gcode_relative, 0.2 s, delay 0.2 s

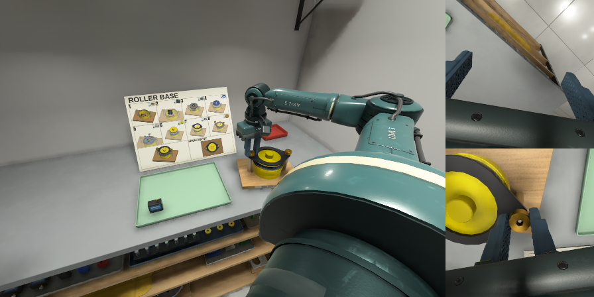R 364 -526 113, 0 0 -100, 39 92 0, 24. L 442 98 324, 0 0 -100, 0 100 0, 110. Base. Head -48 35. Camera 88 -65 495, 55 -61 -57, -74 -67 0

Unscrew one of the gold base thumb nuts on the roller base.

T1 G91 G1 X0.0 Y0.0 Z0.0 A0.0 B0.0 C0.4 S39.4
